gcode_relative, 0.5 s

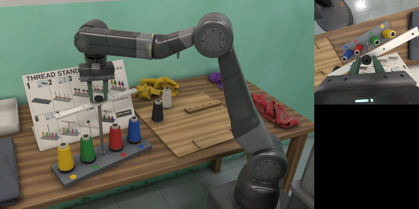R 438 432 266, 0 0 -100, 16 99 0, 37. Base. Camera -488 649 777, 78 -37 -50, -41 -91 3

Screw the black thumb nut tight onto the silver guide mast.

G91 G1 X0.1 Y0.1 Z-0.6 A-0.2 B0.2 C47.2 S37.1
